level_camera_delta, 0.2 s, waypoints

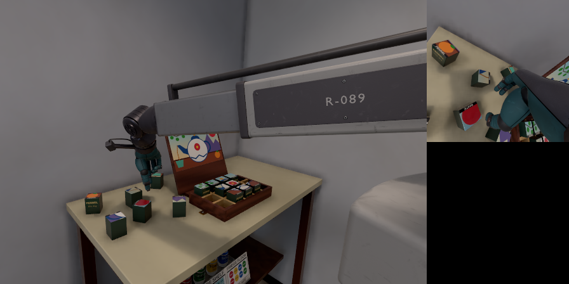R -200 301 699, 16 98 -7, -27 11 96, 51, tips 15 15 122, 24 80 123, 6 80 123, -9 32 78, -18 32 70. Base. Camera 390, 1 22 98, 100 -4 0

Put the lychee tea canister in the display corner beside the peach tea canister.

R500500500t500500500i500500500m500500500r500500500l500500501 B550497500
